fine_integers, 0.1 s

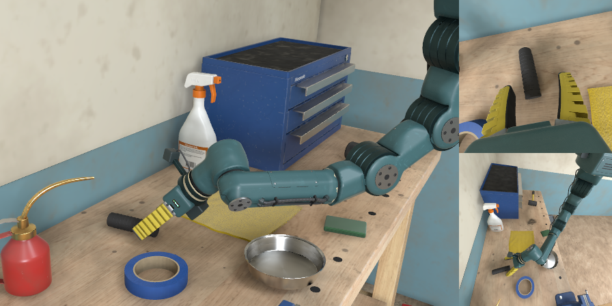R 478 343 844, 68 11 -72, 16 -99 0, 78. Base. Camera -126 1119 1386, 45 -82 -36, -86 -50 6
47801,34313,84434,-28491,-2229,-11479,7784,0,0,0

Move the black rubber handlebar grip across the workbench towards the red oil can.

45575,33966,87235,-28703,-2209,-11176,8142,-11,0,0
